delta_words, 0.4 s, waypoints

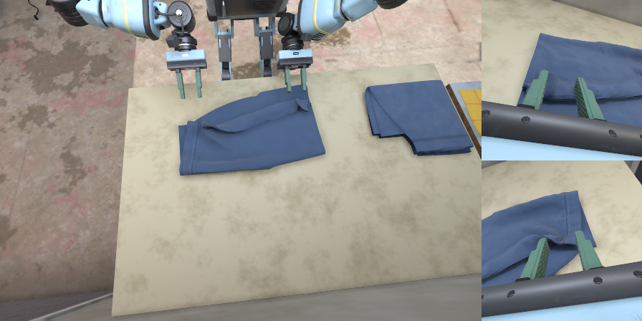R -150 607 445, 7 57 -82, -100 0 -9, 40. L 189 663 511, 8 36 -93, -100 -1 -9, 40. Base. Camera 739, 0 94 35, 100 0 0

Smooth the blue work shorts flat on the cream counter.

L left 12 up 24 away 12 tipaway 10 tipleft 1 B500500500
